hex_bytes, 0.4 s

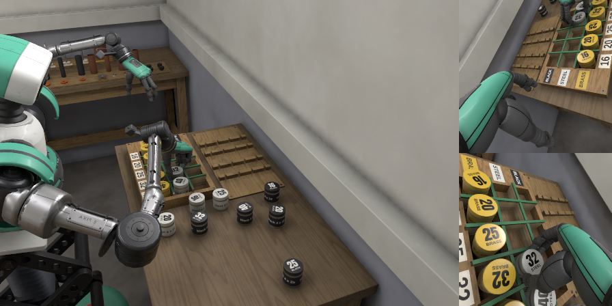R -178 716 1030, -1 100 0, 42 1 91, 39, tips 15 18 125, 24 73 125, 6 73 125, -10 43 56, -22 42 51. L -341 601 1361, -1 100 -1, -91 -1 41, 93, tips 15 7 124, 24 -101 126, 7 -101 125, -10 -40 66, -21 -39 60. Base. Camera 1642, 0 54 84, 100 1 0

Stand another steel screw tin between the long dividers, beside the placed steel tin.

80280280F80080080086B7F773E81A80A8798137FC86A815800800800800800800800800800800800800074800800800800800800800800800800800800800800800800800800
